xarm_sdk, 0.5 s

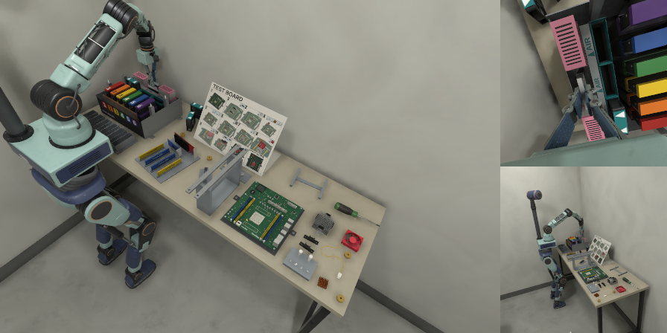R 590 212 152, 1 -2 -100, -100 0 -1, 8. Base. Camera -302 -895 1009, 61 31 -73, 55 -83 11
arm.set_servo_cartesian([589.6, 212.3, 152.3, -179.6, -1.2, -90.2])
arm.set_gripper_position(51)
base.move(0.0, 0.0, 0.0)

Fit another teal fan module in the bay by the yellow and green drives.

arm.set_gripper_position(145)
base.move(0.0, -0.1, 0.0)
